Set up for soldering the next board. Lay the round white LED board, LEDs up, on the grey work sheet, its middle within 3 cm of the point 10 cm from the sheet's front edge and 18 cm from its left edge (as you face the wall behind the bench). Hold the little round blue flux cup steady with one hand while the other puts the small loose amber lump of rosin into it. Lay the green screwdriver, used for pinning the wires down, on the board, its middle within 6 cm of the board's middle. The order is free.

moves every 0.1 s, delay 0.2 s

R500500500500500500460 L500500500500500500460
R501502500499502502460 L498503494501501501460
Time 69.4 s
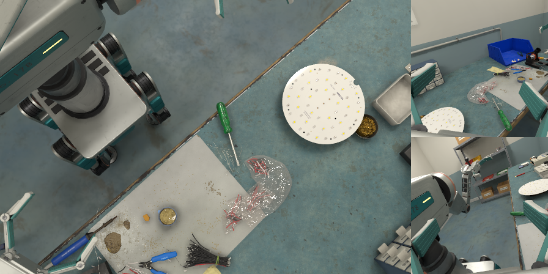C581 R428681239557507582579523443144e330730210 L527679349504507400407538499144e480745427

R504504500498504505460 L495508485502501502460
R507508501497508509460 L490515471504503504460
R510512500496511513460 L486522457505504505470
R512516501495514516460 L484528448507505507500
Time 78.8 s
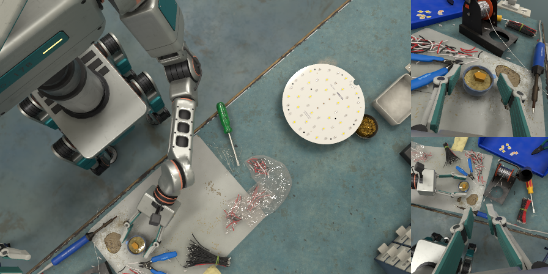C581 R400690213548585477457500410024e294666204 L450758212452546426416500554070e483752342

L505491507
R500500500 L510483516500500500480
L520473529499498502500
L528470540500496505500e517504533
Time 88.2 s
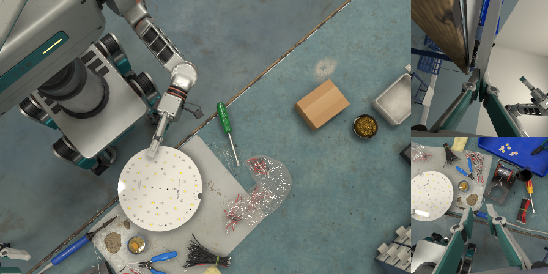C581 R400690213548585477457500410024e294666205 L460758278463500407500400500001e433761406

L500511500
L500516500
L500517500500500500510
L500513500
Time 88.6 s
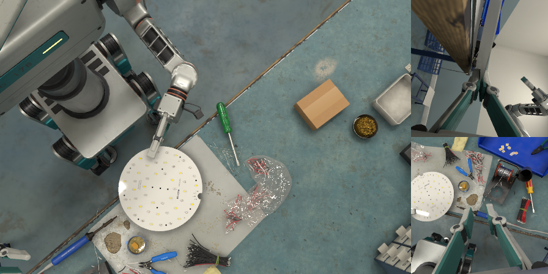C581 R400690213548585477457500410024e294666205 L460760278463500407500400500001e433761406

hold
hold
hold
hold
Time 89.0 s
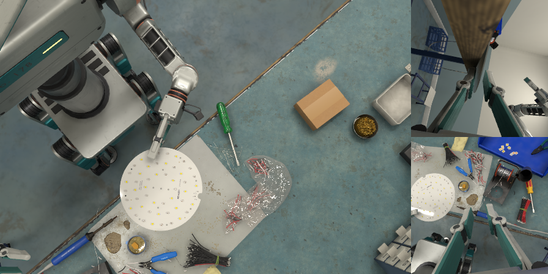C581 R400690213548585477457500410024e294666205 L460764278463500407500400500016e433761406

L492500502
L482499505
L468499509e473490512
L459498512e466485515
L459499512e467484515
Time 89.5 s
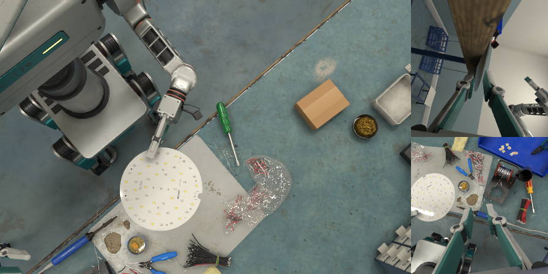C581 R400690213548585477457500410024e294666205 L458764279463500407500400500016e432760407

L466497510e474486514
L478492507e484490509
L489487503e492495505
L500487495e502502496
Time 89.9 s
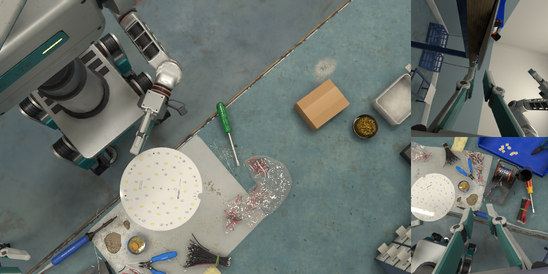C581 R400690213548585477457500410024e294666204 L445763283463500407500400500016e420755412

L509492488e510509487
L516496481e516513480
L519499477e518515476
L520500477e519514476
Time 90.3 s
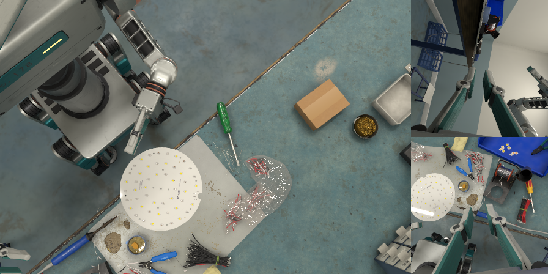C581 R400690213548585477457500410024e294666204 L445760281463500407500400500016e422756410

L518501479500500500500e517512478
L513501485
hold
hold
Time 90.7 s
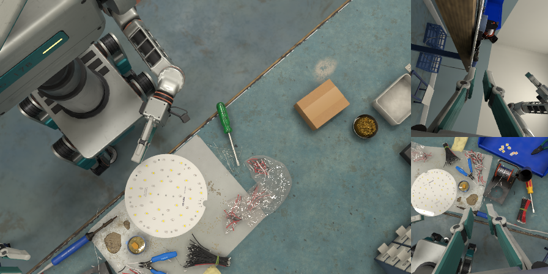C581 R400690213548585477457500410024e294666204 L451759274462500407500400500015e427760403

hold
hold
L496493504
L494484509501500500536
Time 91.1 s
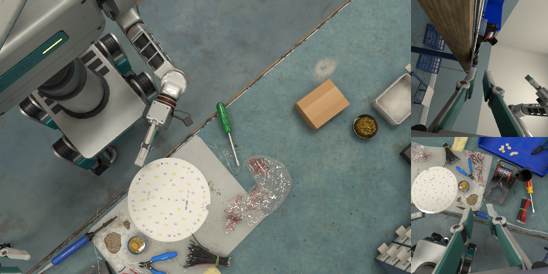C581 R400690213548585477457500410024e294666204 L452759273462500407500400500015e428761402

L501470514503502497500
L514461517506503492500
L528464521510505487500e552506510
L538473524512506484500
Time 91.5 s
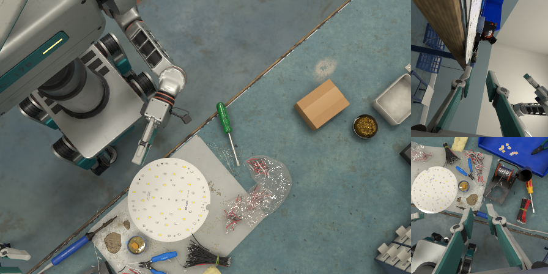C581 R400690213548585477457500410024e294666205 L451754275462502408498400498052e430760405

L543482527514507482500
L546487528514507481500
L547490527515508480500
L548492526515508480500
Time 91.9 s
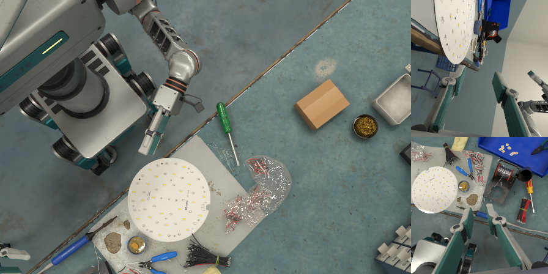C581 R400690213548585477457500410024e294666205 L463745283458521412480403486052e453761409

L547492524514508479500e584474507
L545492524514507479500e578469507
L541491524513508479500e572464507
L538491524513508479500e568459508
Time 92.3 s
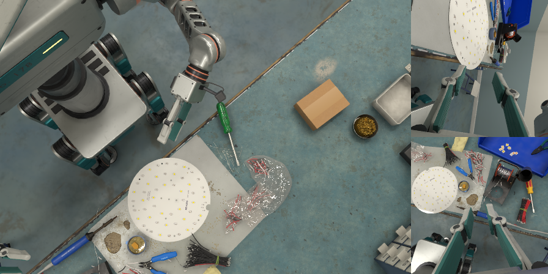C581 R400690213548585477457500410024e294666205 L478743291458544421458413474052e481754412

L536492523513508479500e562456508
L534493523513508479500e556453507
L532493522512508478500
L531494521512508478500
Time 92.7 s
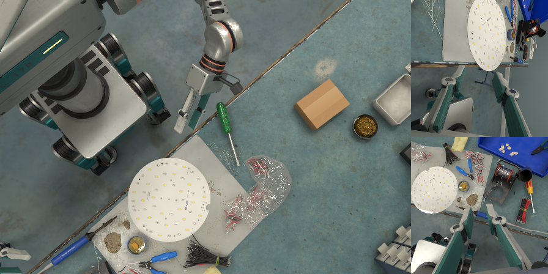C581 R400690213548585477457500410024e294666205 L490740299465564432437430467052e501741414

L530494520512508478500
L530495518512508478500
L531495518512509478500
L532495517511509478500
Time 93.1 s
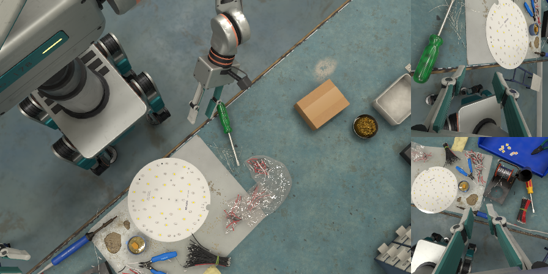C581 R400690213548585477457500410024e294666205 L500738305477579444419452466052e515725416

L532498516511509479500
L530503514511508480500
L522512508509506484500
L514519502506504489500e505496494
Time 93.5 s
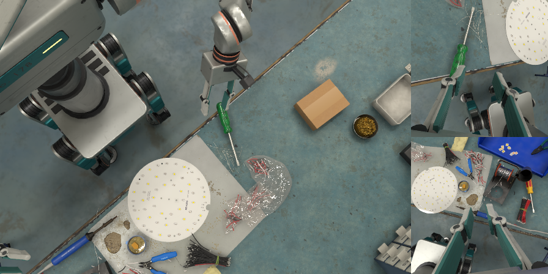C581 R400690213548585477457500410024e294666205 L510737310492589456407477470052e524710416

L507517498
L503511498501501497500
hold
hold
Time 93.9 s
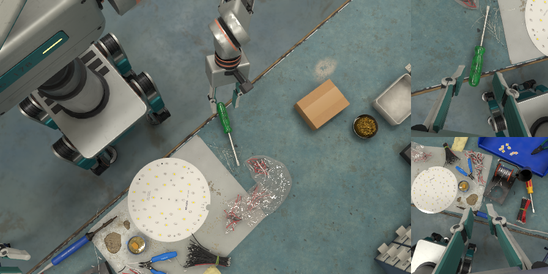C581 R400690213548585477457500410024e294666204 L514742311501592462404490474052e525709415

hold
hold
L500507497500500500494
L501515494
L502523490500499500500
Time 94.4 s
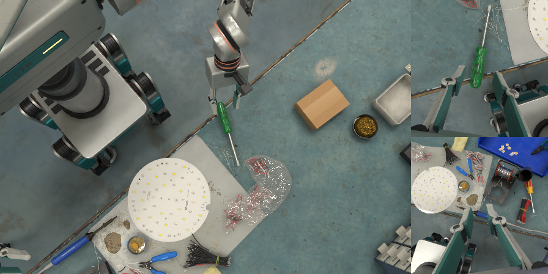C581 R400690213548585477457500410024e294666204 L515743311502592462404491474052e525710415

L502527488
L501527489
L501525490
L501522491
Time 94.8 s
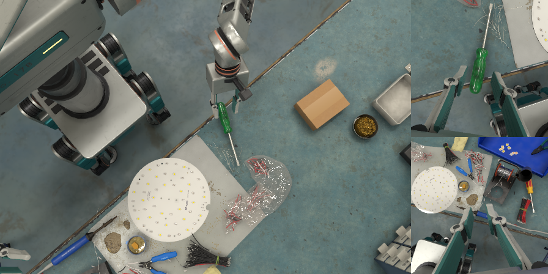C581 R400690213548585477457500410024e294666204 L515748308502592462404491473046e524713413

L500518493
L500512495
L500507497
hold
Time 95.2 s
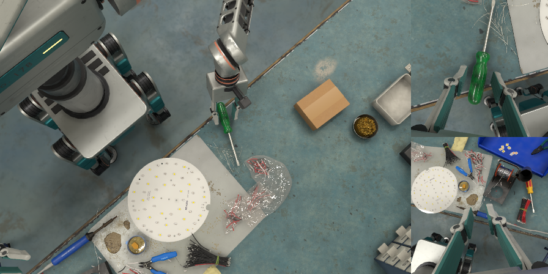C581 R400690213548585477457500410024e294666204 L515756305502592462404491473046e522718411

L500501500500500500474
hold
hold
hold
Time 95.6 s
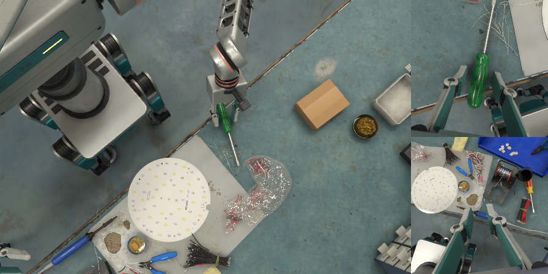C581 R400690213548585477457500410024e294666204 L515758305502592462404491473044e522718411

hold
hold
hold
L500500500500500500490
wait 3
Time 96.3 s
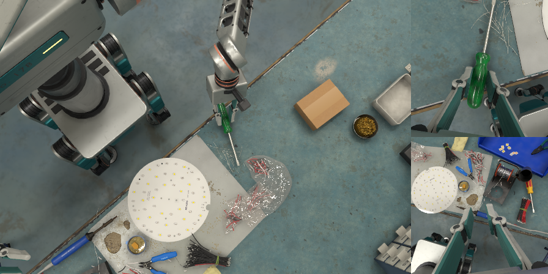C581 R400690213548585477457500410024e294666204 L515758305502592462404491473026e522718411

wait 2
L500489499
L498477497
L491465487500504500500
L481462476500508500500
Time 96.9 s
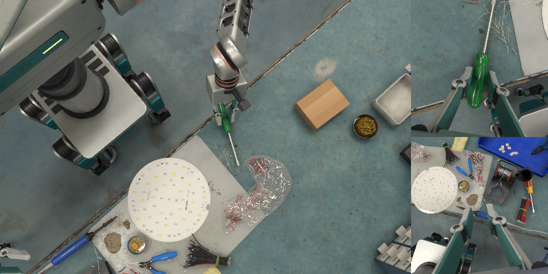C581 R400690213548585477457500410024e294666204 L515756305502592462404491473026e523717410

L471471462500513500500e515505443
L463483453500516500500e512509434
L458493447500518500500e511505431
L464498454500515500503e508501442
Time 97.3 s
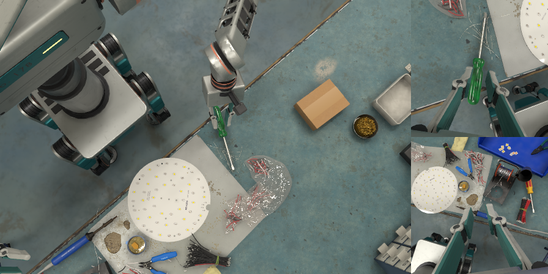C581 R400690213548585477457500410024e294666204 L511746299500592462403491479018e527716401

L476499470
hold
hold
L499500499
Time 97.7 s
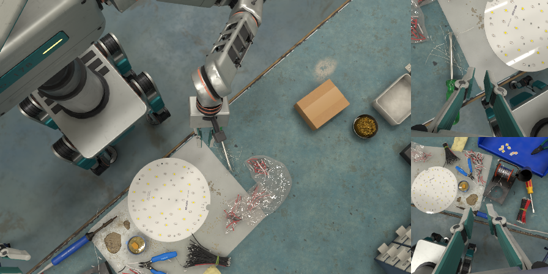C581 R400690213548585477457500410024e294666204 L499745284494593463400492496020e530718380

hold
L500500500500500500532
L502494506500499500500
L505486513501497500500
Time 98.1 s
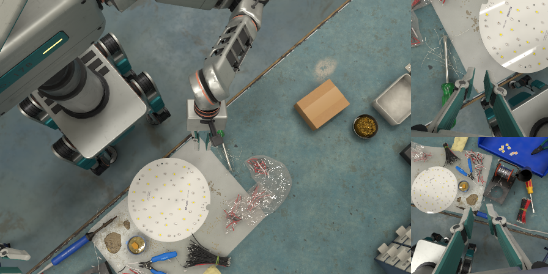C581 R400690213548585477457500410024e294666204 L498745283493593463400491497020e530718380

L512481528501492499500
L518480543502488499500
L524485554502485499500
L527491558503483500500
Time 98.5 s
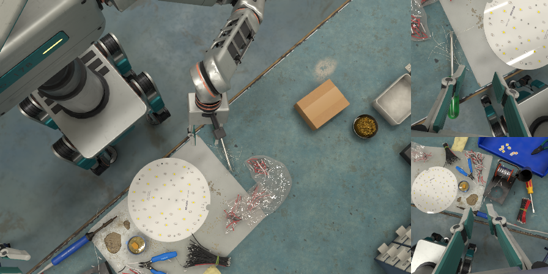C581 R400690213548585478457500410024e294666204 L501740290496593463401492490052e531714386

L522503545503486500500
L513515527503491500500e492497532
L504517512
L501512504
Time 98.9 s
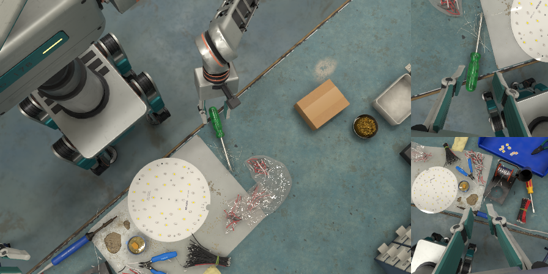C581 R400690213548585477457500410024e294666205 L508739305502594465404493475052e530708403

hold
hold
L500501500
hold
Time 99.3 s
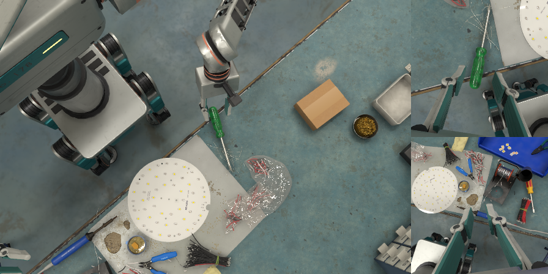C581 R400690213548585477457500410024e294666204 L508742306502594466404493473052e529710404

L500501500500500500494
L500506498
L501514495500499500500
L501522493
L502527491
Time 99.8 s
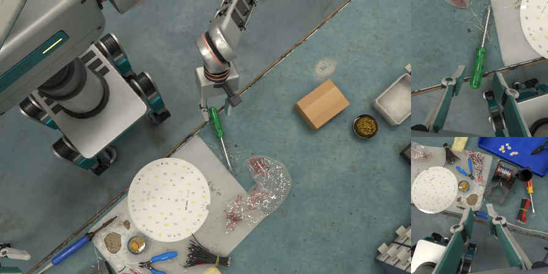C581 R400690213548585477457500410024e294666205 L509743306503594466404493473048e529710404

L502528491
L501526491
L501523492
L500519493
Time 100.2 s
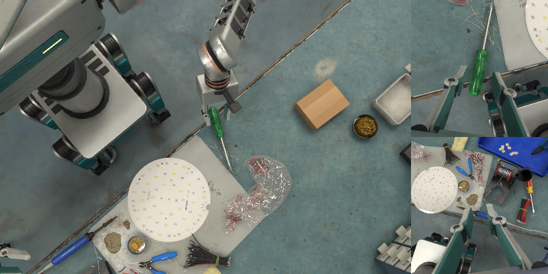C581 R400690213548585477457500410024e294666205 L509751303503594466404493473046e527715403

L500513495
L500508498
hold
L501501500500500500474
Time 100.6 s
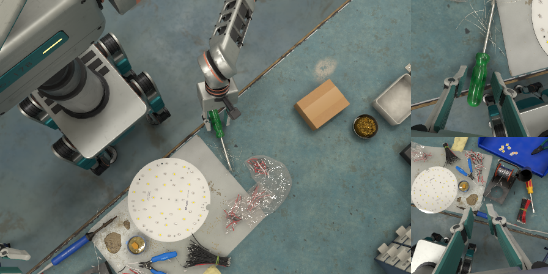C581 R400690213548585477457500410024e294666205 L509757301503594466404493473046e526717402

hold
L500500500
hold
hold
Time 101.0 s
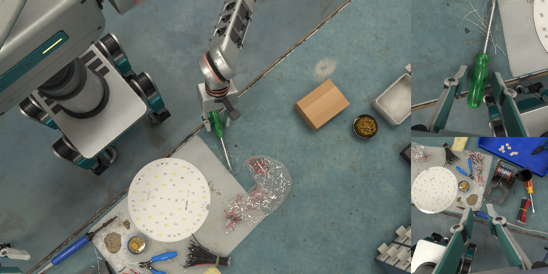C581 R400690213548585477457500410024e294666205 L509758301503594466404493473040e526717402

hold
hold
L500500500500500499491
hold
hold
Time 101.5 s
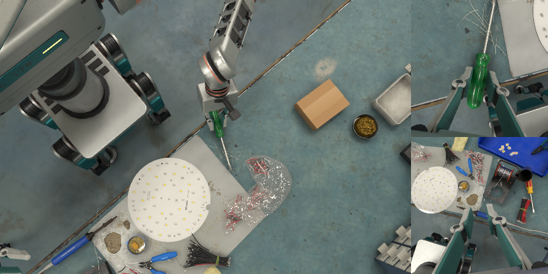C581 R400690213548585477457500410024e294666205 L509758301503594467404493473026e526717402

hold
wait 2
L500488499
L498476496500501500500
L490465485500505500500
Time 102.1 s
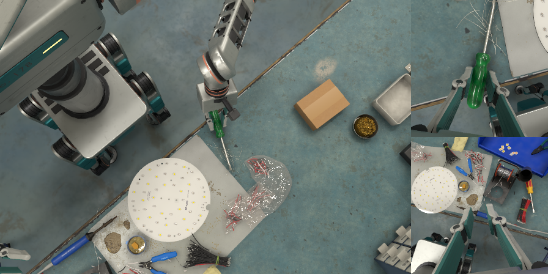C581 R400690213548585477457500410024e294666205 L509757301503594467404494473026e526717402

L479462471500510501500
L469472456500516501500e515495438
L462483447500519500500e511496430
L458493442500521500500e508493428
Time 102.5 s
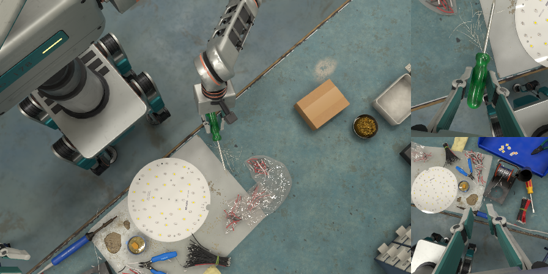C581 R400690213548585477457500410024e294666204 L504747294500594466402493481026e530715390

L457497440499522500500e502494428
L456499439499522500500e496496429
L456501439499522500500e489499430
L457504441499522500500e485499434
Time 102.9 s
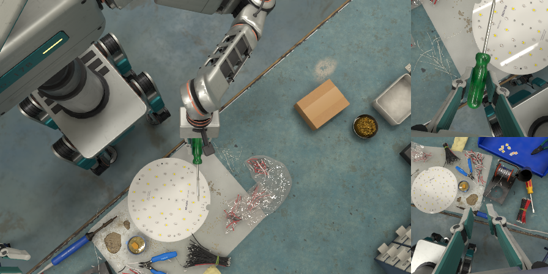C581 R400690213548585477457500410024e294666204 L491745275492594468400493504026e532713367

L460508446499520500500e486495443
L471518460499515501500e488500462
L482528475e490508482
L491530488499504501500
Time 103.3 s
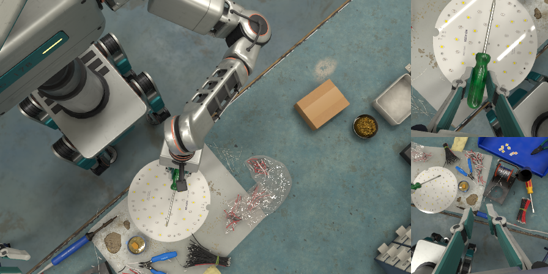C581 R400690213548585477457500410024e294666204 L478747258486595471404494526026e527711347

L497526496499502500520
L499517499499501500500
hold
hold
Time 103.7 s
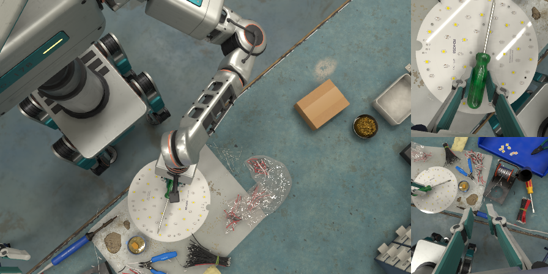C581 R400690213548585477457500410024e294666204 L476756255484594471405493530026e525715346

hold
hold
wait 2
L502489504
L505476508500500500534
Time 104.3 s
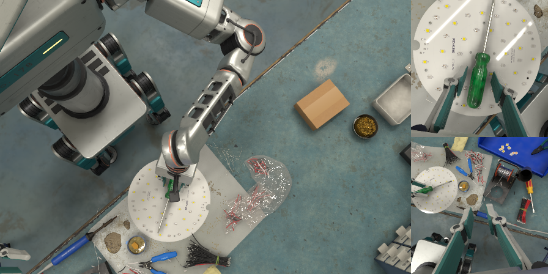C581 R400690213548585477457500410024e294666204 L476757255484594470405493530046e525715347

L510459517
L515448526
L519447538
L522450544e520473536
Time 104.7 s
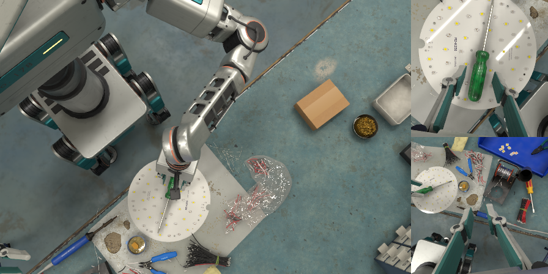C581 R400690213548585477457500410024e294666204 L478749258484594470405494530072e529710349

L521460543e516479537
L518470536
L512482523
hold
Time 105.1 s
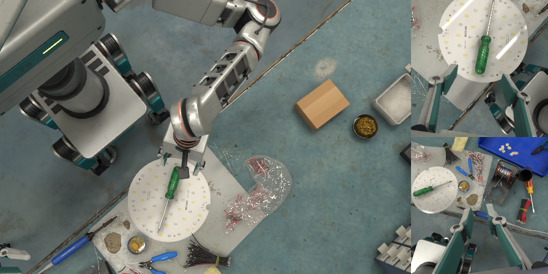C581 R400690213548585477457500410024e294666205 L484733271484594469405494530080e534702360

hold
hold
hold
hold
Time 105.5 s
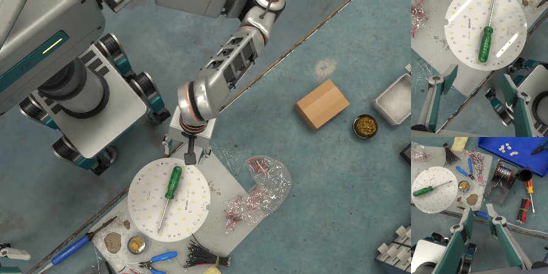C581 R400690213548585477457500410025e294666205 L487730275484594470405493530080e535701363

hold
L500500500
hold
hold
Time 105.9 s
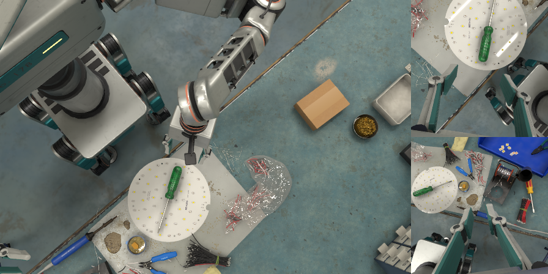C581 R400690213548585477457500410024e294666205 L487730275484594470405493530080e535701363

hold
hold
hold
hold
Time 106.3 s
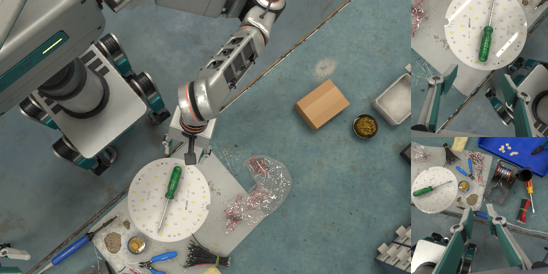C581 R400690213548585477457500410024e294666205 L487730275484594470405493530080e535701363

done
